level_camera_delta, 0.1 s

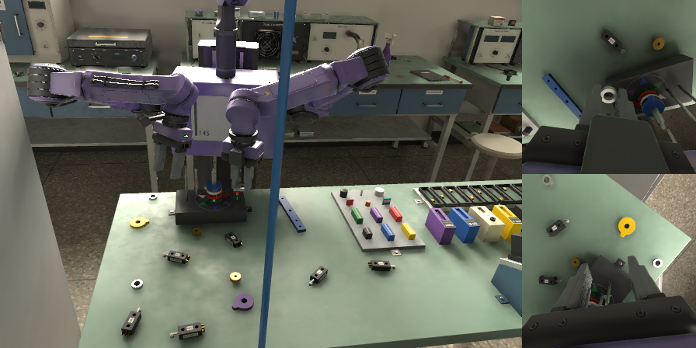R -221 536 914, -16 96 -24, -81 1 59, 55. L -21 551 883, 0 100 0, -93 0 36, 24. Base. Camera 698, 3 51 86, 100 -5 0

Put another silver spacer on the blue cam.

R439552479516507488500 L458474540501500500477 B500500500
